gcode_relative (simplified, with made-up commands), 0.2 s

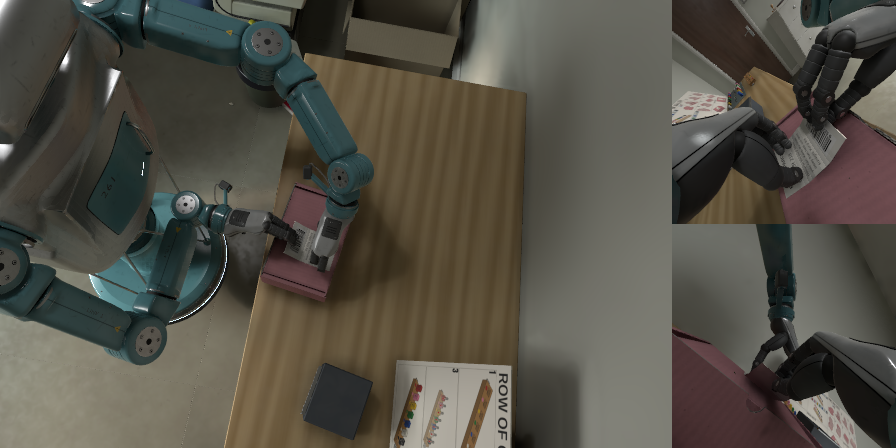R 486 -20 900, 83 -8 -55, 54 -6 84, 0, tips 15 42 124, 20 54 126, 5 54 125. L 559 -26 885, 0 -1 -100, 6 100 -1, 31, tips 16 -23 124, 21 -69 125, 4 -70 125. Base. Camera 564 -303 1919, 1 31 -95, 98 21 8

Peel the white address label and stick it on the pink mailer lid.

T1 G91 G1 X1.3 Y0.5 Z2.7 A0.0 B0.0 C0.0 S0.4
T1 M100 (thumb) -0.4 -2.1 0.3
T1 M100 (index) 0.1 3.1 0.3
T1 M100 (middle) 0.0 2.8 0.2
T2 G91 G1 X0.0 Y0.0 Z0.0 A0.0 B0.0 C0.0 S30.8
T2 M100 (thumb) -1.2 -0.8 -0.1
